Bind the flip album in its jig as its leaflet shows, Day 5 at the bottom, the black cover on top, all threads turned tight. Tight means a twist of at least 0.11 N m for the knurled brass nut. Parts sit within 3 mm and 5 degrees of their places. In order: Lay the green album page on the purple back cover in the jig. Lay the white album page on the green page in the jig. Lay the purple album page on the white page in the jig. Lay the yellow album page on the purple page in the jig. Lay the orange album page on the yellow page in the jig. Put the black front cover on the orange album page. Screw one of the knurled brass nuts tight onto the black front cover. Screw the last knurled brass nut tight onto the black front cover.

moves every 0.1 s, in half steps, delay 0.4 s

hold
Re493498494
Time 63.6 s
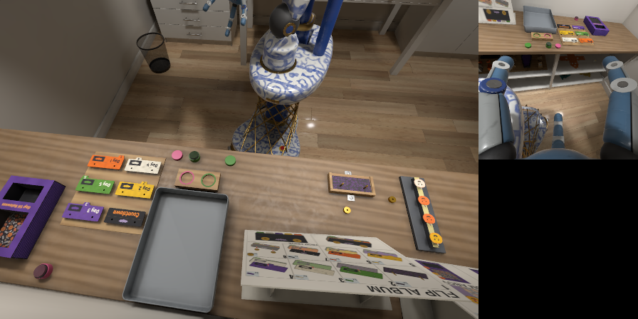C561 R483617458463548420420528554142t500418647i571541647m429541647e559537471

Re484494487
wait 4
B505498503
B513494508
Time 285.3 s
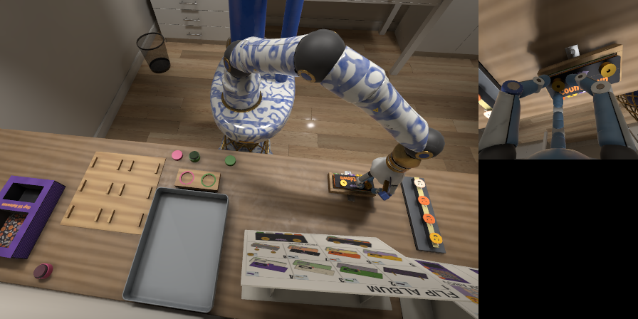C561 R604672318500600500438500579030t500477646i520511647m480511646e536572345

R500498500500478500500
R500498500500484500500
R500500500500490500500e504500502
Re504498504
hold
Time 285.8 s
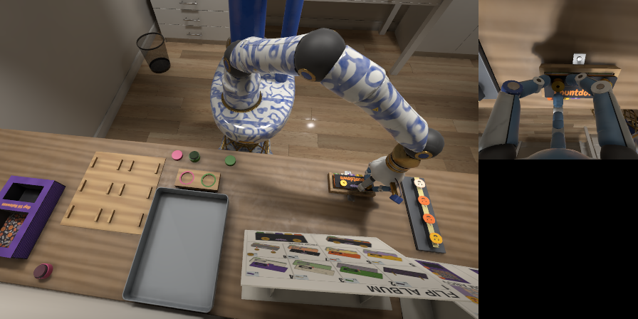C561 R604672318500600500417500555030t500477646i520511647m480511646e536572345

hold
R500500498t500505500i495498499m504498500
R502500496
Rt500505500i495498500
Rt500505500i496498500m504498500
Rt500505500i496498500m504498500
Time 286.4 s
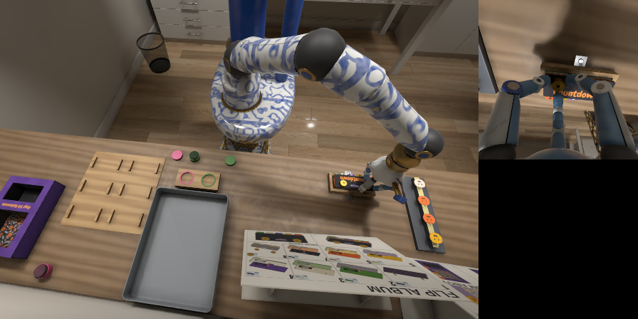C561 R604672318500600500413500550030t500477646i520511647m480511646e537572346

Rt500505500i499500500m501499500e495504492
Rt500501499i497498499m502499499
R498502500t500504497i493496496m506496496
Rt500506496i491494495m509495495
Rt500506497i491495496
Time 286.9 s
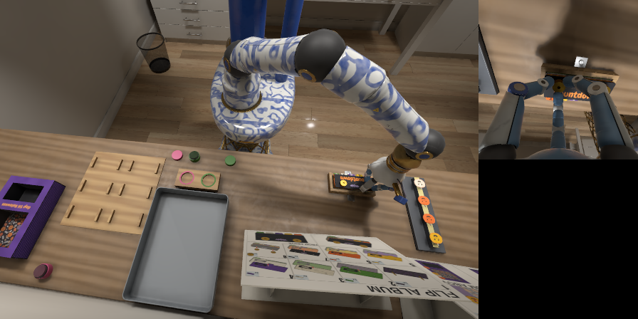C561 R604672317500600500413500550018t500484647i515509647m484509647e536573345

Rm508496497
Ri492497497
hold
Ri492497496e497506494
R500500500500504500500
R500500500500510500500
R500500500500518500500
R500500500500524500500
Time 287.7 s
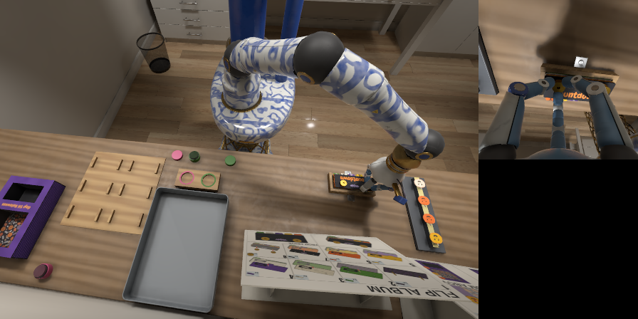C561 R604673317500600500413500550016t500485646i514508646m485508646e536573344

R500500500500528500500e498502498
R500500500500534500500
R500500500500540500500e498500498
R500500502500544500500
R500500500500550500500e500500500
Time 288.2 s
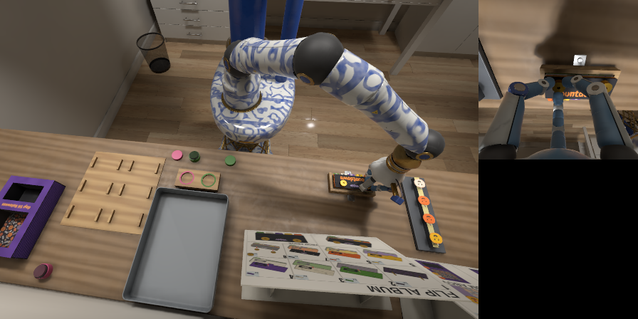C561 R604673317500600500421500562016t500485646i514508646m485509646e536574344

R500500500500556500500
R500500500500560500500e498500500
R500500502500564500500e498500498
R500500500500570500500e498500500
R502500500498574500500i491498496m507494496e500500502
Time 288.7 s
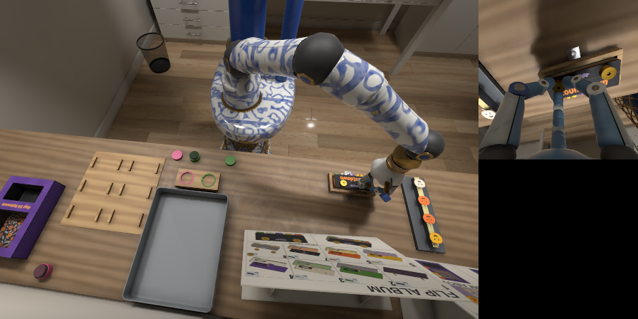C561 R604673317500600500447500585016t500485646i514508646m485509646e536574344

R502500500498578500500
R502500500500582498500e500500500
R502500500500584498500e498502498
R500500500500588500500e500502498
R502500500500590500500e502500500
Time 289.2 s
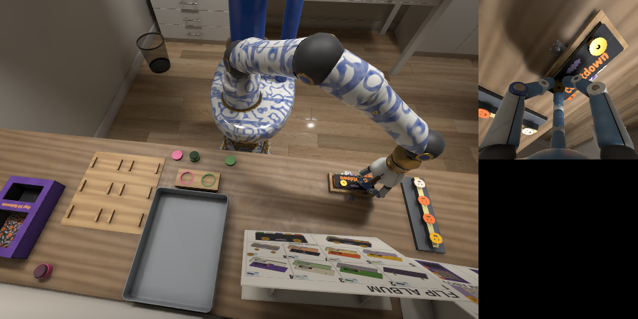C561 R604673317500600500512500599016t500485646i515508646m486509646e536573345

R502500500500592500500e502500500
R502500500500594500500e502500502
R502500500498598500500e502500502
R502500500498598498500e500500500
R502500498500598498500e500500500
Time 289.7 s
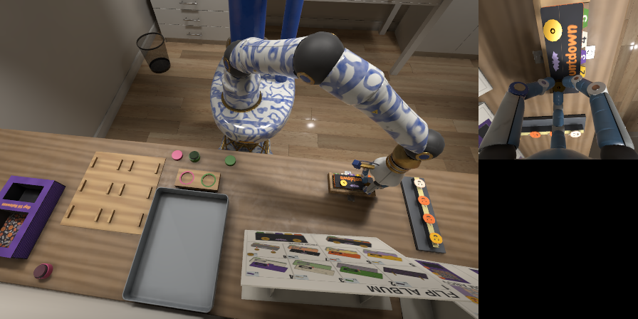C561 R604673318500600500579500562016t500485646i515508646m486508646e536573345

R502500498500600498500e502500502
R502500498500600500500e502500502
R502500498500600500500e502502500
R500500498498598500500e500500500
R500500498498598500500e500500500
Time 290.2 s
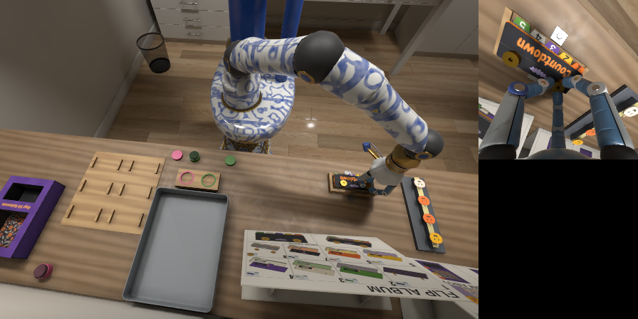C561 R604673318500600500598500478016t500484646i514507646m485508646e537573345

R500500498500596498500e500500500
R500500498500596498500e500498502
R500500498498594500500e500498502
R500500500498590500500e502500500
R500500500500586500500i492499497m508497496e500500500
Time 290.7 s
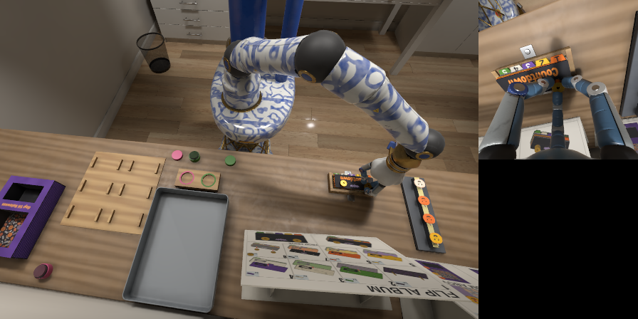C561 R604673318500600500544500410016t500484646i514507646m485507646e537573345

R500500500500584498500e500500500
R500500498500582500500e500498502
R498498498500578500500e500498502
R498500500498572500500e500498502
R498500500498568500500
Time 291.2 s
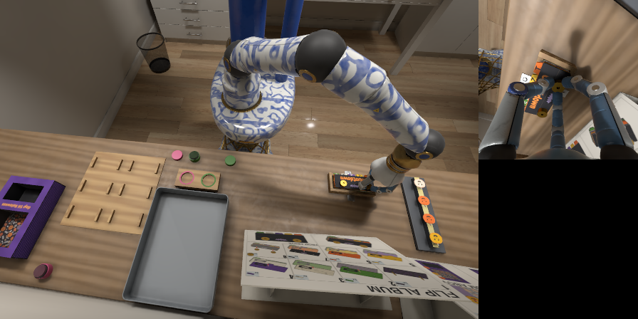C561 R604673318500600500472500404016t500484646i514508646m485508646e537573345

R500500500500564500500e500500502
R500500500500560500500e498500498
R500498500500554500500
R500500500500550500500e498500500
R500500500498544500500
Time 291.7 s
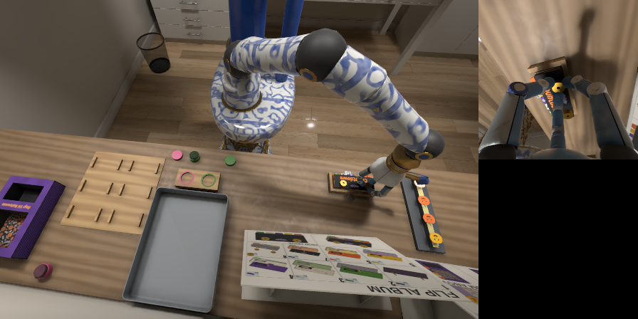C561 R604673318500600500417500444016t500485646i514508646m485508646e538572346

R498498500498538500500e498500500
R500498500500532500500
R500500500500526498500
R500500500500520500500i492497497m509495496
R500498500500514500500e498500498
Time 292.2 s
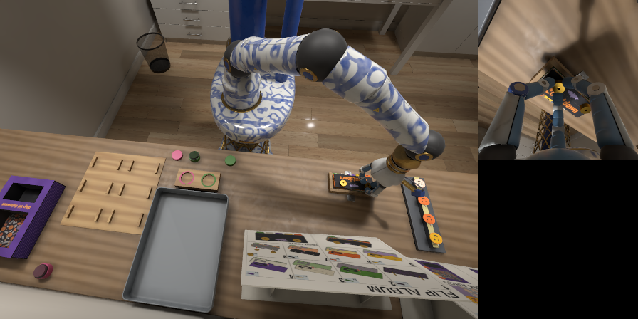C561 R604673317500600500400500492016t500485646i514509646m485509646e538572346

R500500500500510500500
hold
hold
Rt500504499i493497497m507496497
Rt500502500i497499499m503498499
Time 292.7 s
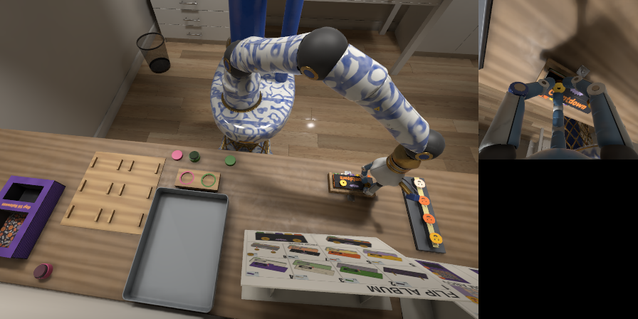C561 R604673317500600500401500512016t500485646i514509646m485509646e538572346

R500498500t500499500i501500500m499500500
Ri501501500m499501500
Rt500498500i501501500m499501500
Rt500498500i502501500m498501500
Rt500495500i504503500m496502500
Rt500495500i504502500
Rt500496500m498501500
hold
Rt500499500
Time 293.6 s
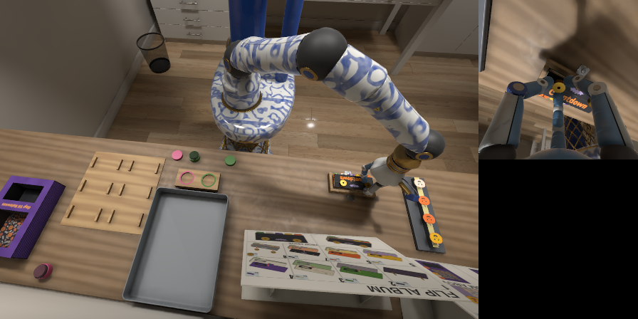C561 R604673317500600500401500513023t500482646i517510647m482511646e538572346

Rt500499500e505494508
hold
R500498502
hold
R500498500
hold
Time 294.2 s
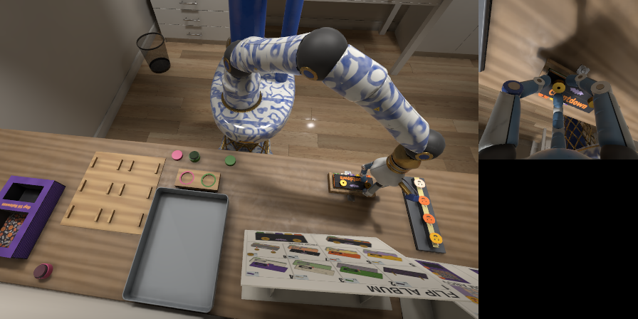C561 R604673317500600500401500513030t500477646i520511647m480512646e538572347

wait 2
R500500500500496500500
R500500500500490500500e502498504
R500500500500484500500e503498506
R500500500500478500500
R498500500500474500500
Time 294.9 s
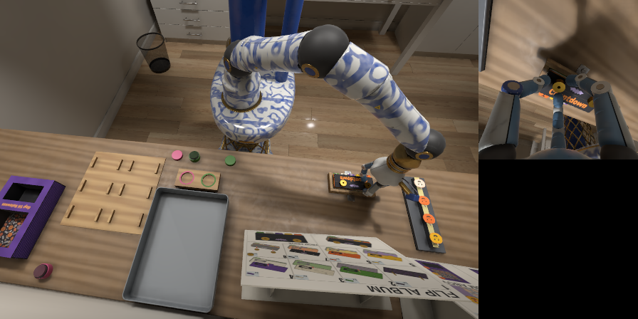C561 R604673317500600500401500512030t500477646i520511647m480512646e538572347

R498498500500468500500e500498500
R500498500500462500500
R500500500500456500500e502500502
R500500500500450500500
R500500502500446500500e500500500
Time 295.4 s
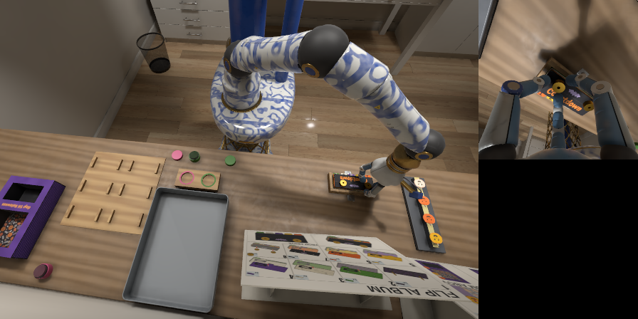C561 R604673317500600500400500491030t500477646i520511647m480512646e539571348

R498500500500442500500e502500500
R500500500502436500500
R500498500502430502500e502500502
R500500500500428500500
R500500500500424500500e500498502
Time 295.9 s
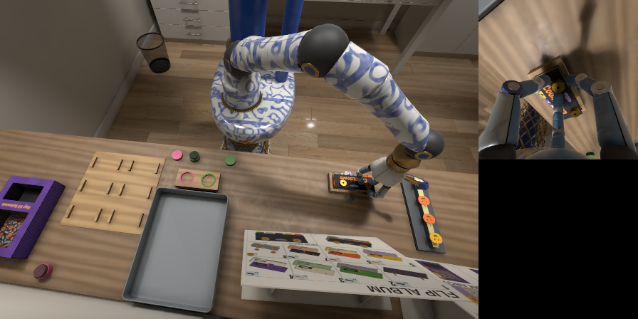C561 R604673317500600500415500448030t500477646i520511647m480512646e539571348

R498500500500420500500
R500498500500416500500e500500500
R500500500500412500500e502500502
R500500500500410502500e502500502
R500500500500408502500e500502498
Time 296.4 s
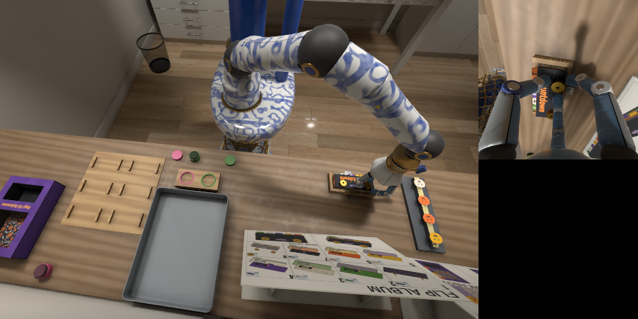C561 R604673317500600500466500406030t500477646i520511647m480512646e538572347

R500498500502406500500e500500498
R500498500502404500500e500500500
R500498500500404500500e500500500
R500500500500402500500e500502500
R500500500500400502500e500502500
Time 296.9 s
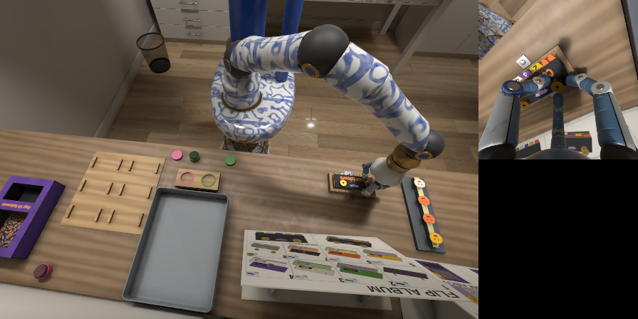C561 R604673317500600500546500411030t500477646i520511647m480512646e538572347

R500500500500400502500e500502500
R500500500500402500500e500500498
R498500500502402500500e500500500
R498500500500402500500e500500498
R500500500500404500500e500500500
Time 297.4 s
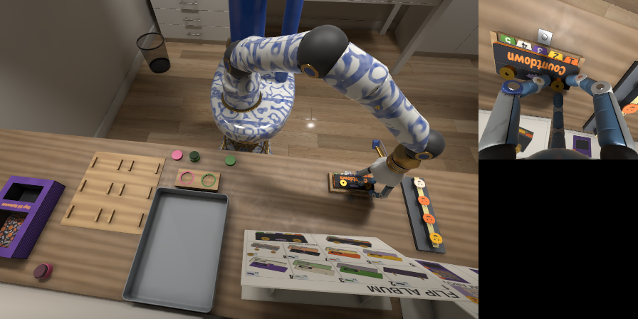C561 R604673317500600500598500480030t500477646i520511647m480512646e538572347

R500498500500406502500e502500500
R500498500500408502500e502500500
R500500500500410500500e500500500
R500500500500412500500e498500500
R500498500500416500500e500500500
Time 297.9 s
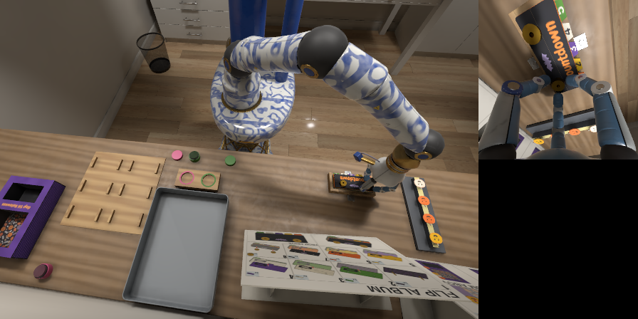C561 R604673317500600500583500556030t500477646i520511647m480512646e538572347

R500498500500420500500e500500500
R498500500500424500500e500500500
R498500500500426500500e500500500
R500500500500430500500
R500500500500436500500e500500498
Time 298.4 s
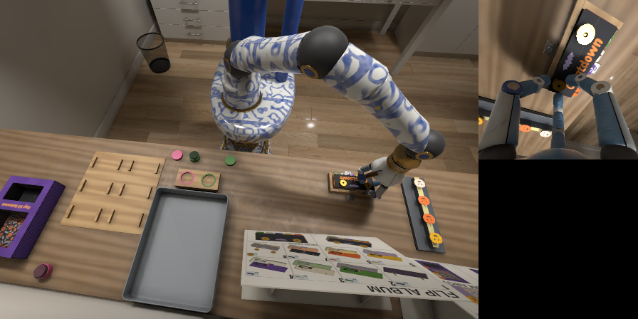C561 R604672317500600500511500599030t500477646i520511647m480512646e538572347

R500500500500442500500
R500498502500446500500e502498502
R500498500500450500500
R500498500500456500500e502500502
R500500500500462500500
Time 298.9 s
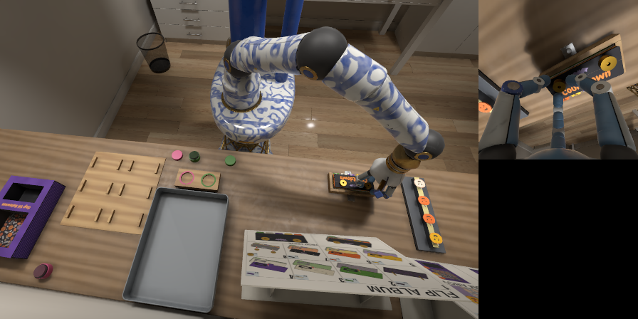C561 R604673317500600500457500590030t500477646i520511647m480512646e538572346

R500500500500466500500e502500502
R498500500500472500500
R500498500500478500500
R500498500500486500500
R500500500500492500500
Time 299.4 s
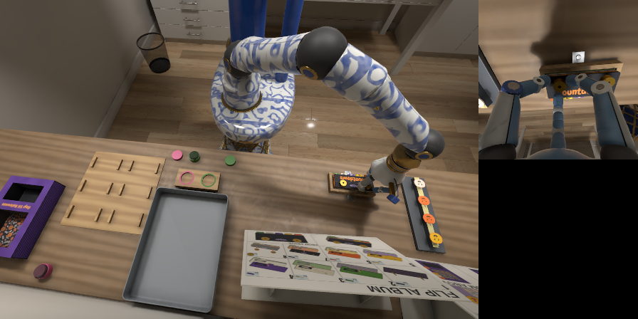C561 R604673317500600500422500563030t500477646i520511647m480512646e538572346

hold
hold
Rt500501500i499499500m501500500
R498500500t500504500i495497500m504498500
hold
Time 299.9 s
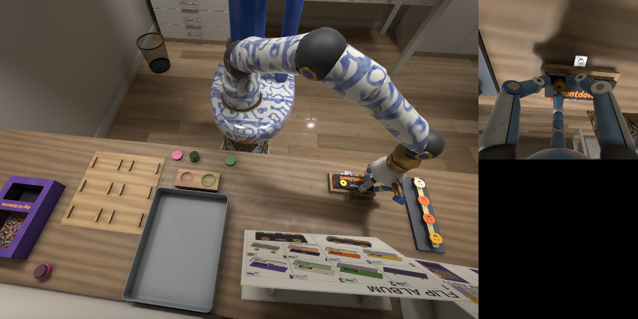C561 R604673317500600500415500553030t500477646i520511647m480512646e537572346

Rt500504500i495497500m504497500
Rt500504500i495497500m504497500
Rt500504500i497498499m504497500
Rt500504500i499500499m500500499
R500502500t500501499i496498498m503499498e495506490
Rt500504498i491495496m507496496
Rt500506497i488493495m510494496
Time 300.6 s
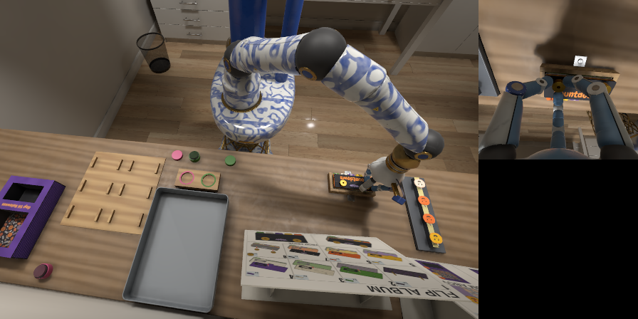C561 R604673317500600500415500553019t500483646i515508648m484509647e537572346

Ri490494495
Rm509496496
hold
hold
R500500500500504500500
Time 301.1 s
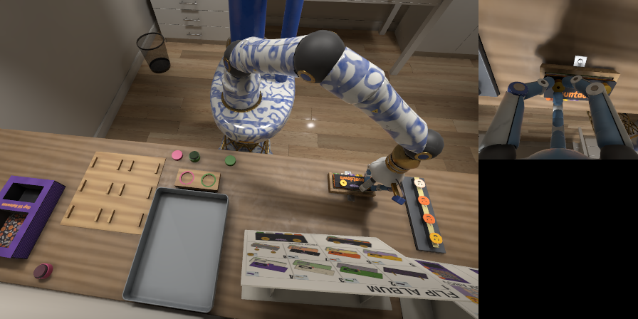C561 R604673318500600500415500553016t500484646i514508647m485508646e536573345

R500500500500510500500
R500500500500516500500
R500500500500522500500e500502498
R500500500500530500500
R500500498500534500500
R500500500500540500500e500502498
R500500500500546500500
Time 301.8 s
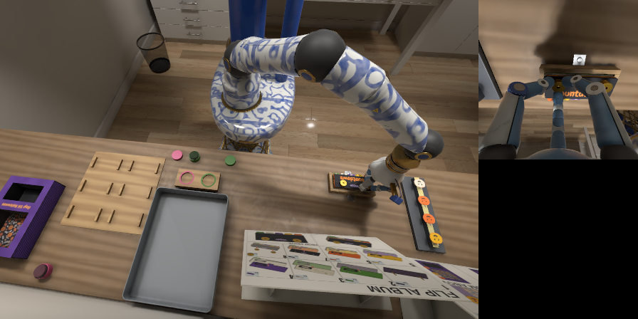C561 R604673318500600500421500562016t500484646i514507647m486508646e537573345

R498500500500550500500e498500498
R500500500500554500500
R500500500500560500500i489496495e500502500
R500500500500566500500e498502498
R500500500500570500500e498500500
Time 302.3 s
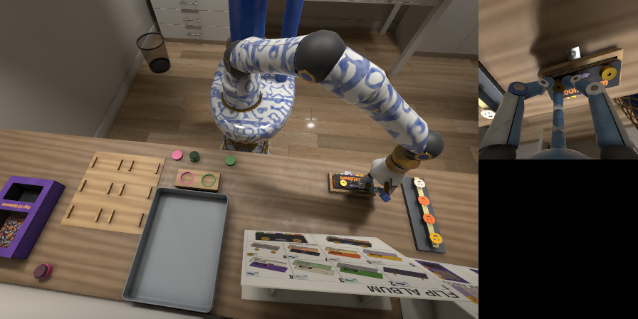C561 R604673317500600500446500584016t500484646i514507647m486509646e537573345

R500500500500574500500e500500500
R500500500498578500500e500500500
R500500500498580500500
R500500500500584500500e500500502
R500500500500588498500e498502498
